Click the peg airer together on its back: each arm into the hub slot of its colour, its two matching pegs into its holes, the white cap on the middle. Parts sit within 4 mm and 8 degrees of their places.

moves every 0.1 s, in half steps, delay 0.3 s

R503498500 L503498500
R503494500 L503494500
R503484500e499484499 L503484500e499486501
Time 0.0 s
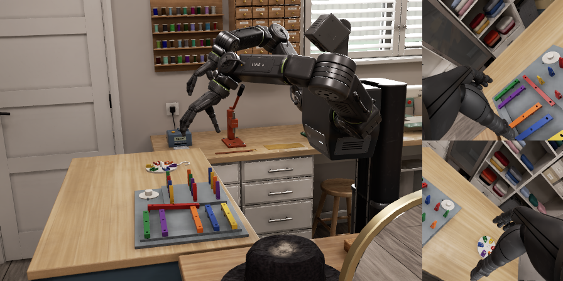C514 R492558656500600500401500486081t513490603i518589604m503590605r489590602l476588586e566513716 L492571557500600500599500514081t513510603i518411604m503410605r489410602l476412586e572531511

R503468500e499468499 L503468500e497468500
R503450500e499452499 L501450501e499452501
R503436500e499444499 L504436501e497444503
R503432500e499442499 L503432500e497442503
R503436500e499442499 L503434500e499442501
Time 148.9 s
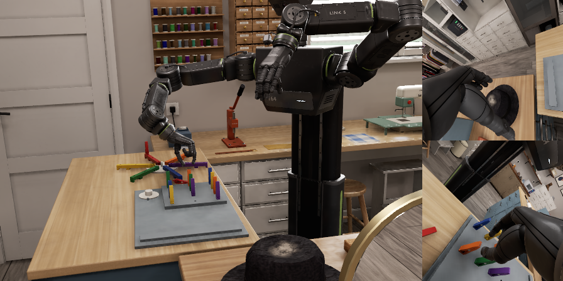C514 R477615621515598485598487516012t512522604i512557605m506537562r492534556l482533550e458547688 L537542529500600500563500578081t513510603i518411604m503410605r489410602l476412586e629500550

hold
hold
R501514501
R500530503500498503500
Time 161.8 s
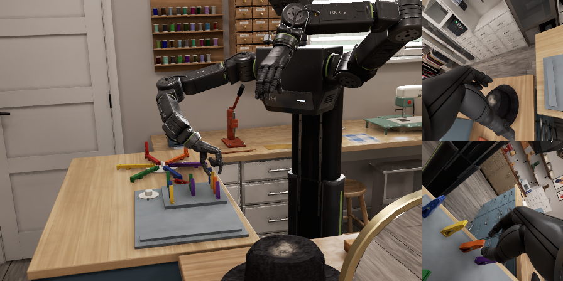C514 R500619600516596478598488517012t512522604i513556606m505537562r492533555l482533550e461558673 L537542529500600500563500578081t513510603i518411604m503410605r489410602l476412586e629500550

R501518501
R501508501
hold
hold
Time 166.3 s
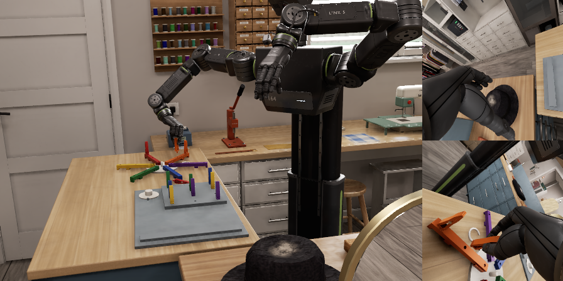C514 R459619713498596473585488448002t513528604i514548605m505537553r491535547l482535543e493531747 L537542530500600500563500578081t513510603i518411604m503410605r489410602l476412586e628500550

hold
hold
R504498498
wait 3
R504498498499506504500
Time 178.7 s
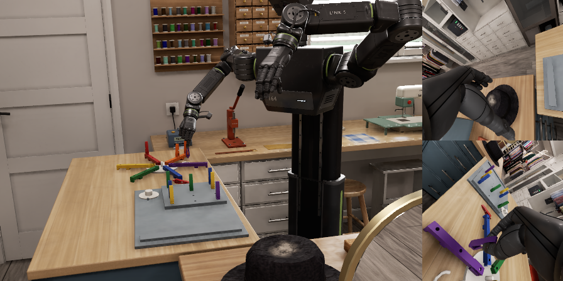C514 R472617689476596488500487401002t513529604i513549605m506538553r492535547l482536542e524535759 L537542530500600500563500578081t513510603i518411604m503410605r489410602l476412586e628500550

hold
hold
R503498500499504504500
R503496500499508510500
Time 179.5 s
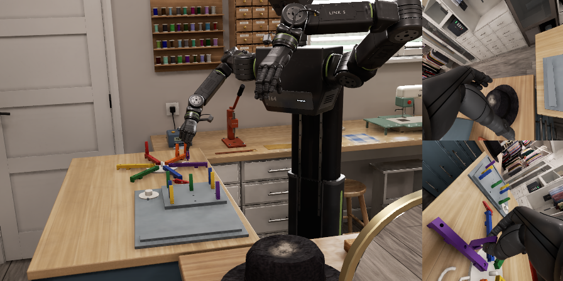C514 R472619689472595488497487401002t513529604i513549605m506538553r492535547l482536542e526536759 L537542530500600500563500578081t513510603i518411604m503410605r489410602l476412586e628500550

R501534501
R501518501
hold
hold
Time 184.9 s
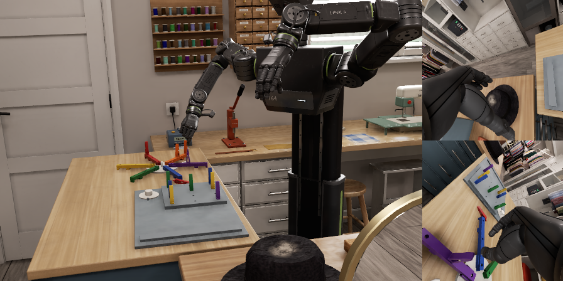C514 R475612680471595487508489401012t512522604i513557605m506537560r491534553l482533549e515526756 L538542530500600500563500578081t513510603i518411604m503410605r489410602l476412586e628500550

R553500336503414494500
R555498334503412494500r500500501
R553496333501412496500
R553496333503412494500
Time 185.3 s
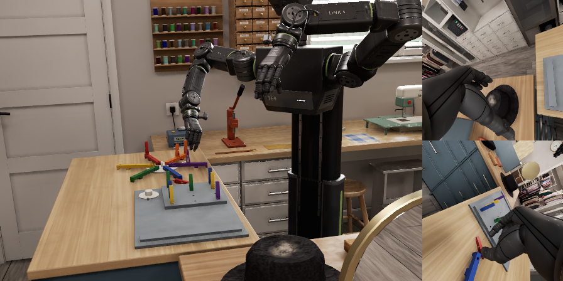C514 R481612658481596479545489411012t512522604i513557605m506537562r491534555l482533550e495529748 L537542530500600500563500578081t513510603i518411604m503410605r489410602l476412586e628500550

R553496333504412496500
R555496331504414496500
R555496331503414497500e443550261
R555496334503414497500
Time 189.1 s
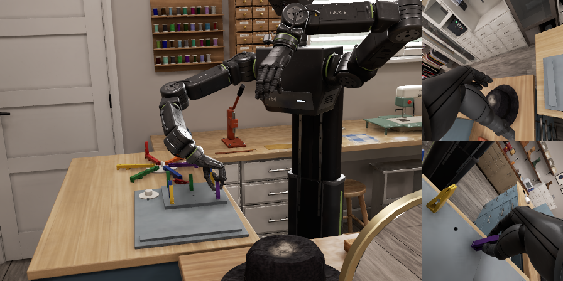C514 R502625587515598484598487517003t512528605i513550606m506537562r491533555l482533550e466560657 L538542529500600500563500578081t513510603i518411604m503410605r489410602l476412586e629500550

R501448511497502500500t501512496i502488496
R500420521494506500500m500500497r500500498l501501498
R495398547492512503500m500500497r500500498l501500498
R491390576490516505500r500500498e462438605
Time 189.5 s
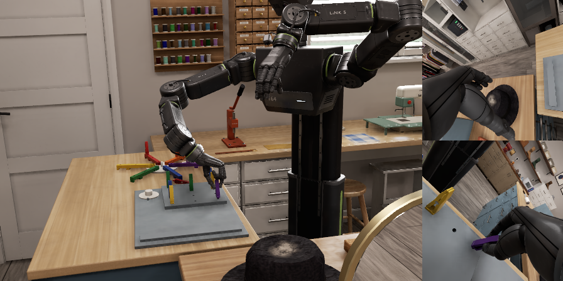C514 R502622588515598484598488517002t513528604i513548605m506537559r492534553l482533548e465559658 L537542529500600500563500578081t513510603i518411604m503410605r489410602l476412586e629500550

R486402606493518505500m500500497r500500498l500500498e466440631
R484422628497520503500e478448644
R482452640503522500500m500500498r500500498l500500498e492464659
R481476647504528498500m500500498r500501498l500501498e509472664
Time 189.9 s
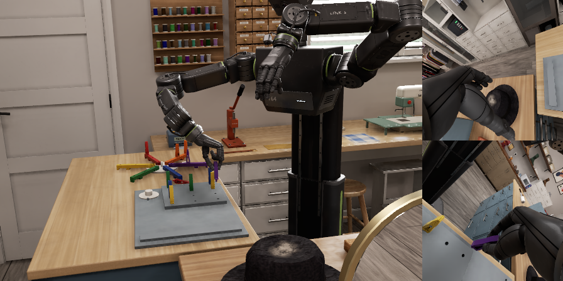C514 R501608595512597479599490511002t513528604i513548605m506537557r492534551l483533546e461553667 L538542529500600500563500578081t513510603i518411604m503410605r489410602l476412586e629500550

R481492650505534497500
R481498650507542495500
R481500650505552494500
R481500650507560493500m500501499r500501499l500501499
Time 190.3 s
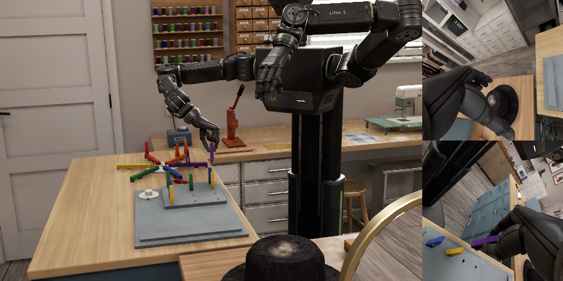C514 R498600619508597477599491495002t513528604i513548605m506537554r492534549l482534544e460545699 L537542529500600500563500578081t513510603i518411604m503410605r489410602l476412586e629500550

R483500651505570494500
R484500650504580496500
R484502650503590497500e682440663
R485506648501598499500
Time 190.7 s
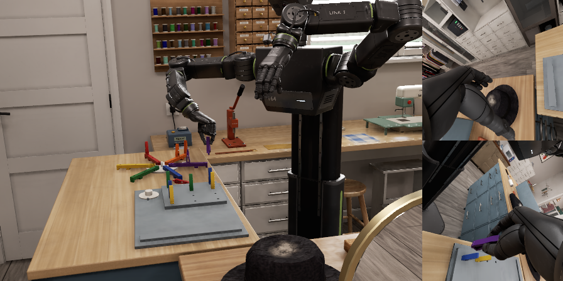C514 R494600643504597478593488465002t513528604i513548605m506538553r492535548l482535543e473539729 L537542530500600500563500578081t513510603i518411604m503410605r489410602l476412586e629500550

R484518647501608499500
R485534642500614500500
R486556630501610501500
R488572613501600501500e626476522
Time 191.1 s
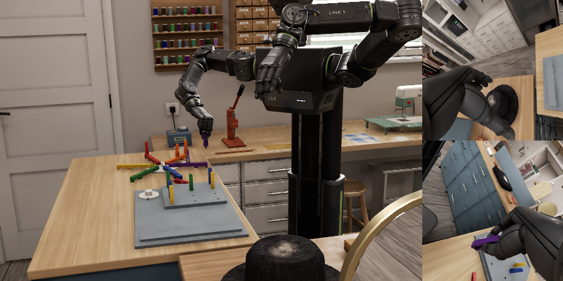C514 R492601663496598478569487428002t513528604i513548605m506538553r492535547l482535543e495532748 L537542530500600500563500578081t513510603i518411604m503410605r489410602l476412586e629500550

R492580584503576500500e567496509
R493576558503552500500
R498558533503528500500
R499536516
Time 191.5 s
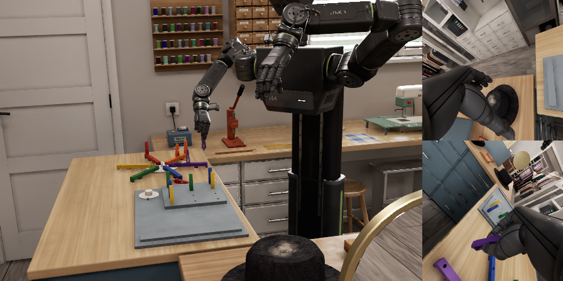C514 R489609683485597484517486402002t513528604i513548605m506538553r492535547l482535543e525526758 L538542530500600500563500578081t513510603i518411604m503410605r489410602l476412586e628500550

hold
R501506501
hold
hold
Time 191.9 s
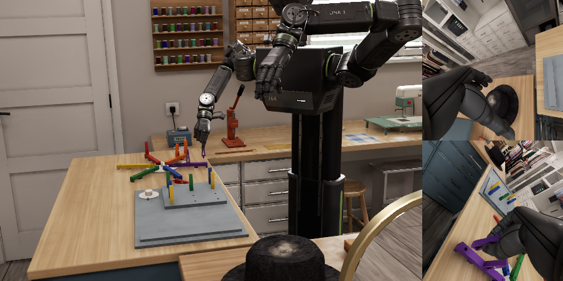C514 R488618689482598488499487401002t513528604i513548605m506538553r492535547l482535543e529528759 L537542530500600500563500578081t513510603i518411604m503410605r489410602l476412586e628500550

hold
R503500500501504501500
R504504498503508503500
R504522498
R504540498t502512496i502489496r500501499
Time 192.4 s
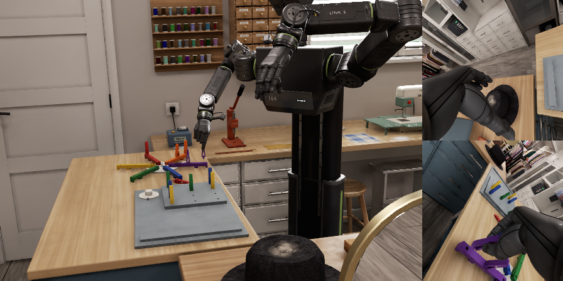C514 R488619689482598488499488401002t513528604i513548605m506538553r492535547l482535543e529528759 L537542530500600500563500578081t513510603i518411604m503410605r489410602l476412586e628500550

R501536501
R501518501
hold
hold
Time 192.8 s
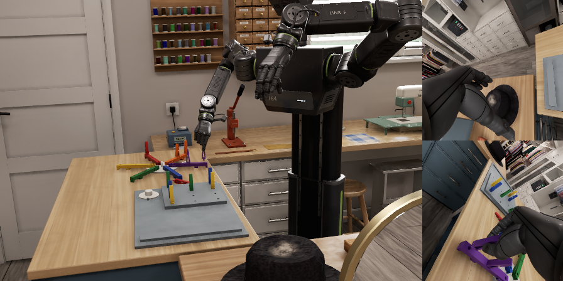C514 R489623689481598490496489401002t513529604i513548605m506538553r492536547l482535543e525530759 L537542529500600500563500578081t513510603i518411604m503410605r489410602l476412586e628500550

hold
hold
R501502501499500504500
R501506501498500509500
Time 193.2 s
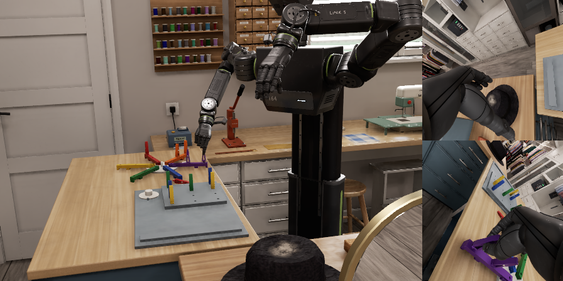C514 R489624689481598490496489401002t513529604i514548605m506538553r492536547l482535543e525530759 L538542530500600500563500578081t513510603i518411604m503410605r489410602l476412586e628500550

R501510501498500509500
R501514501
hold
hold
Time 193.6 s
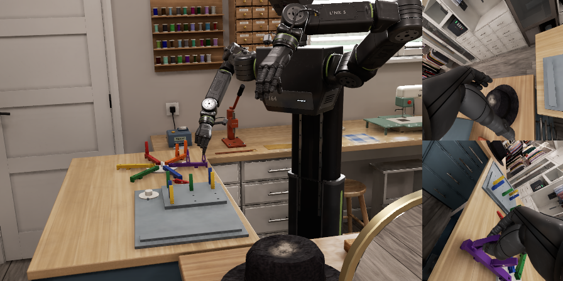C514 R489624689478597489496488401002t512529604i514548605m506538553r492536547l482535543e528532759 L538542529500600500563500578081t513510603i518411604m503410605r489410602l476412586e628500550

hold
R497508503
hold
hold
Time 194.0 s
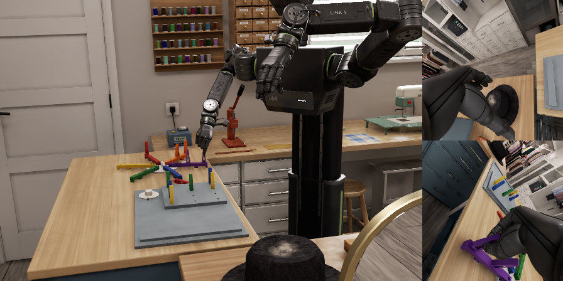C514 R489625688477597489497488401001t512530604i513549606m506538553r492536547l482535543e528533759 L538542529500600500563500578081t513510603i518411604m503410605r489410602l476412586e628500550

R499508504497506500500t504509497
R497510506496510499500
R497516506496512499500
R496522504497510500500
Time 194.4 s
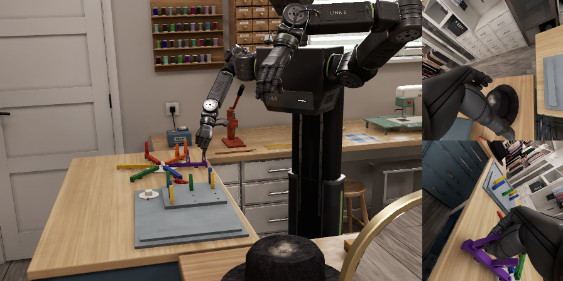C514 R489625688477597489497488401001t512530603i513550606m506538553r492536547l482535543e528533759 L538542529500600500563500578081t513510603i518411604m503410605r489410602l476412586e628500550

R497524503
R497520503500504500500
R500520503t501510497i502487495
hold
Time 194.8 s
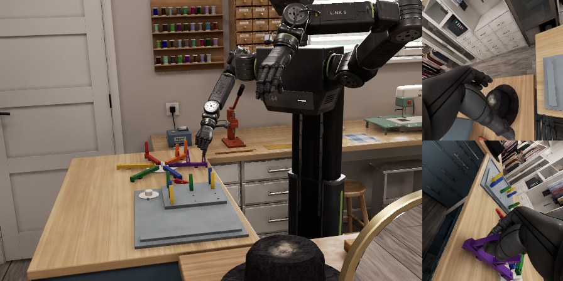C514 R489626689476596488491486401001t513530603i513549606m506538552r492536547l482535543e531535759 L538542529500600500563500578081t513510603i518411604m503410605r489410602l476412586e628500550

hold
hold
R500510503t501508498i501491497
R501502501t500503499i500497499m500500501
R501500501t500499500i500501500
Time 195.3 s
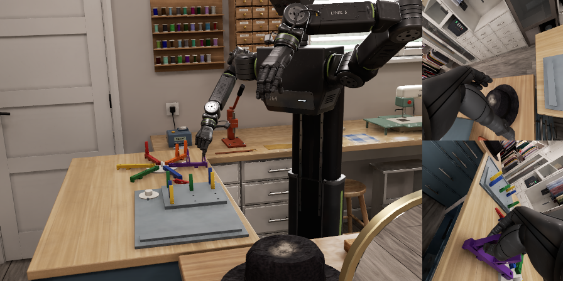C514 R489626689476596488490485402002t512530603i513549605m506539551r492536547l482535543e531536759 L538542529500600500563500578081t513510603i518411604m503410605r489410602l476412586e628500550

R500498500t501499500i500501500
R500492500t501498500i500501500
R501482501t501498500i500502500
R501456501t500495500i499506499m500500502r500500501l500500501
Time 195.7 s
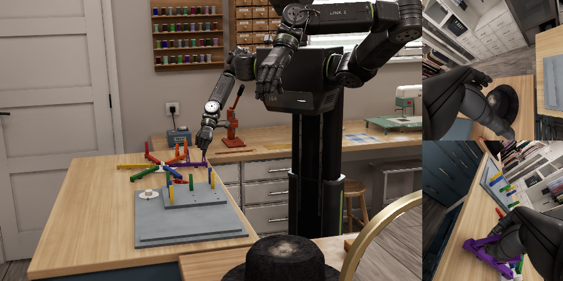C514 R489626689476596489490486402004t511528604i513551605m506539552r492536547l482535543e531535759 L537542530500600500563500578081t513510603i518411604m503410605r489410602l476412586e628500550

R500430500t500495501i499505500m500497504r500497503l501498502e518442495
R494408495496500499500m499498507r500499504l500498504e529434494
R484396488490500499500m499499504r500499503l500499503e521428489
R462390474477498496500r500500505l500500502e512454492
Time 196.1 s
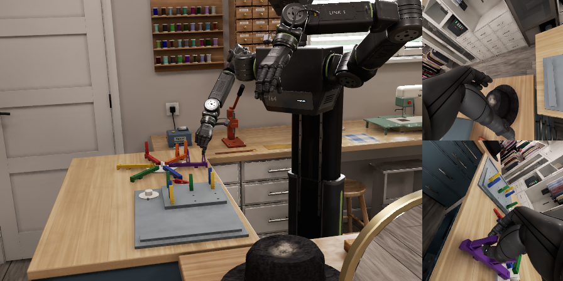C514 R489621689476596489490486402010t512524604i513555605m506538554r492535548l482535543e532530759 L537542530500600500563500578081t513510603i518411604m503410605r489410602l476412586e628500550

R435388458466496493500t501500500m500500502l500501503
R406388440450492490500m500500502r500499504
R384388426440492489500r500500502l500500501e454608510
R372390418433492488500m500500502l501499502e437650505
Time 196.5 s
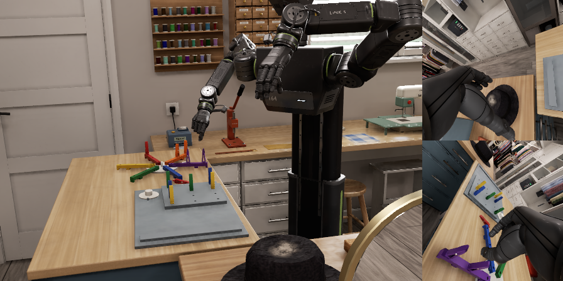C514 R485606686478596483490480403012t512522605i512557606m505537558r492534553l482533547e534522758 L538542529500600500563500578081t513510603i518411604m503410605r489410602l476412586e628500550

R372394418433494488500e423668490
R386414427439494491500m500500502l500500501e421664475
R407438438449494491500e427642464
R438464458464496495500e447602466
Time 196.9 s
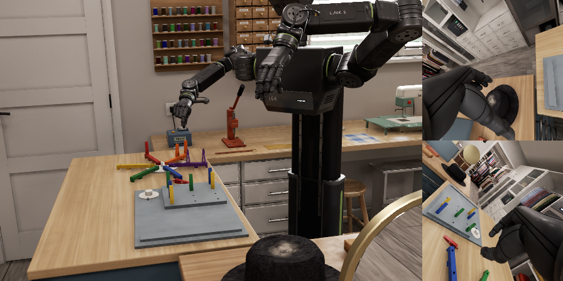C514 R468589674485587454491452413012t513522604i512557606m505537561r492534555l482533549e529533759 L537542530500600500563500578081t513510603i518411604m503410605r489410602l476412586e628500550

R465480474479496497500l500499500e466566475
hold
hold
hold
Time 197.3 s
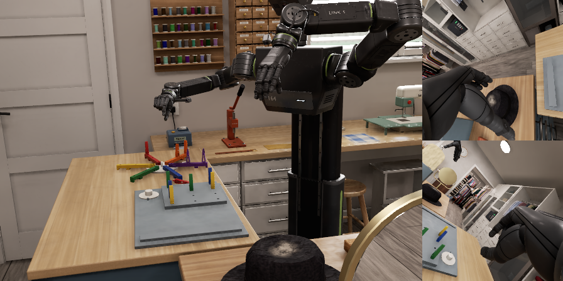C514 R452579664491572431491431429012t513522604i512557606m505537562r492534555l482533550e516558754 L537542529500600500563500578081t513510603i518411604m503410605r489410602l476412586e628500550

hold
hold
hold
hold
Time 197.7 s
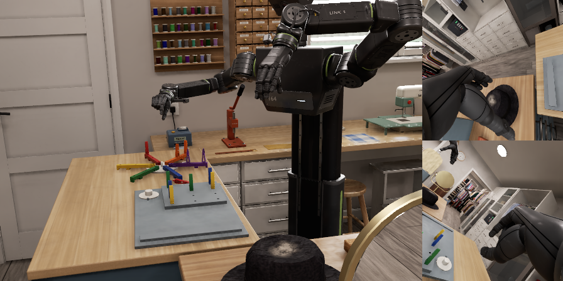C514 R452579663491571430492429430012t513522604i512557606m505537562r492534555l482532550e515560753 L537542530500600500563500578081t513510603i518411604m503410605r489410602l476412586e628500550

hold
R503500500
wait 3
B499499499
B494495496
B484486489
B472476480
B462468472
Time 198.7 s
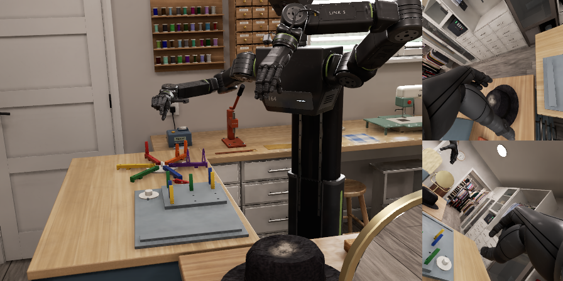C514 R452579663491571430492430430012t513522604i512557606m505537562r492534555l482532550e515560755 L537542530500600500563500578081t513510603i518411604m503410605r489410602l476412586e628500551

B455463468
B452461466
B452462467
B457465470
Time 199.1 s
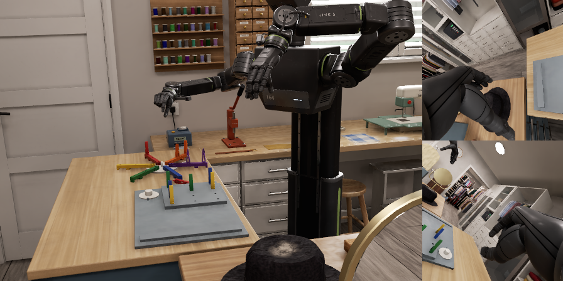C514 R452579681488571431488430430012t513522604i512557606m505537562r492534555l482532550e520560770 L531542544500600501567499574081t513510603i518411604m503410605r489410602l476412586e623500561

B466472475
B477480483
B488491491
hold
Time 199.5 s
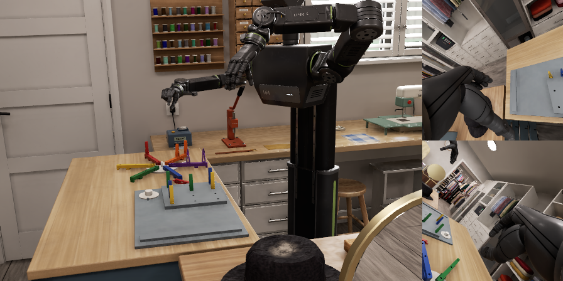C514 R454579721481571432482429432012t513522604i512557606m505537562r492534555l482532550e530560800 L520541577500600500573500568081t513510603i518411604m503410605r489410602l476412586e613500583

hold
hold
hold
hold
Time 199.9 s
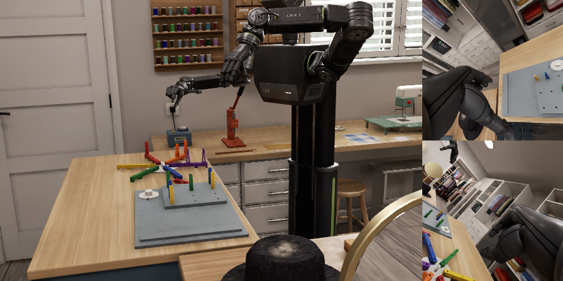C514 R457579734479571432479429433012t513522604i512557606m505537562r492534555l482532550e534560810 L518541587500600500576500565081t513510603i518411604m503410605r489410602l476412586e611500590

hold
hold
hold
hold
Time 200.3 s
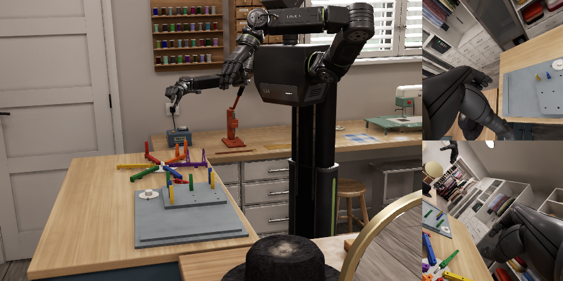C514 R456579732479571433480429432012t513522604i512557606m505537562r492534555l482532550e534560810 L517542586500600500576500566081t513510603i518411604m503410605r489410602l476412586e611500590

hold
hold
hold
hold
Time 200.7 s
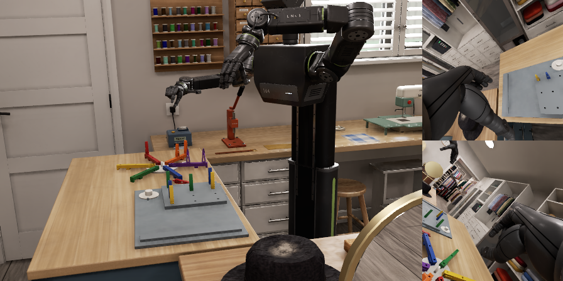C514 R456579732479571433479429432012t513522604i512557606m505537562r492534555l482532550e534560810 L517542585500600500576500566081t513510603i518411604m503410605r489410602l476412586e611500590

Li499500500m500511500r500504501
Li497500500m500533492r500524499l501513505
Li496500500m501548473r501551481l504539502
Li496500500m502539461r502550460l506553481
